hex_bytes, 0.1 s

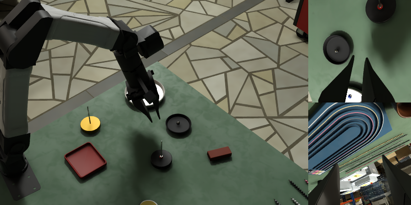R 182 768 253, 48 81 34, -32 -20 93, 75. L 1 834 745, 35 92 -18, -92 31 -24, 19. Camera 898, 0 72 69, 100 0 0

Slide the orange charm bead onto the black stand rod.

80080080080080080000070A7F07E58006C98D9BDF
